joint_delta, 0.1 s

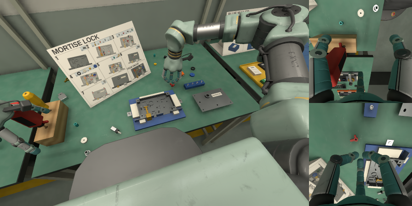R joints 102 42 -112 98 -111 89 54, 519 -244 80, 2 -2 -100, -90 43 -3, 10, tips 0 -13 146, 12 7 146, -11 6 146. L joints 116 71 -106 131 -114 111 -127, 346 329 174, 0 0 -100, -87 -50 0, 142, tips 0 82 147, 71 -41 147, -71 -41 147. Torso joints 316. Base. Camera 94 -20 539, 54 -17 -82, -29 -96 0

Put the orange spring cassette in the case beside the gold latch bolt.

R495511479347532461187501t500499500i500500500m499500500 B500500500
